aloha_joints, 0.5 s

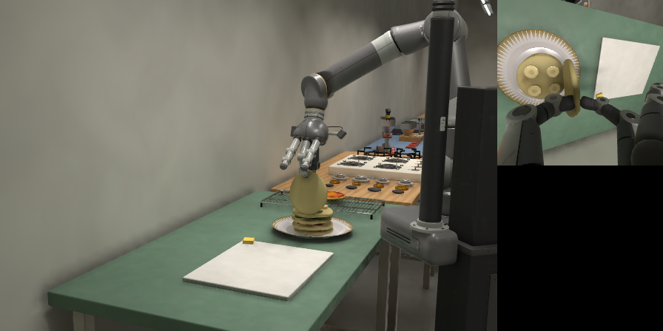R joints 27 12 68 116 -11 74 -123, 342 310 184, -26 22 -94, -71 62 34, 4, tips 0 -18 158, 30 121 160, 0 10 160, -30 121 161. Torso joints 665. Base. Camera -1220 970 510, 94 -29 -17, -29 -96 1
[0.470, 0.217, 1.191, 2.021, -0.199, 1.291, -2.144, 0.03, 0.000, -0.018, 0.158, 0.030, 0.121, 0.160, 0.000, 0.010, 0.160, -0.030, 0.121, 0.161, 0.665, 0.000, 0.000, 0.000]

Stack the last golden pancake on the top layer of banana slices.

[0.455, 0.344, 1.095, 2.031, -0.293, 1.211, -2.151, 0.01, 0.000, -0.017, 0.157, 0.030, 0.123, 0.158, 0.000, 0.008, 0.159, -0.030, 0.122, 0.159, 0.665, 0.000, 0.000, 0.000]
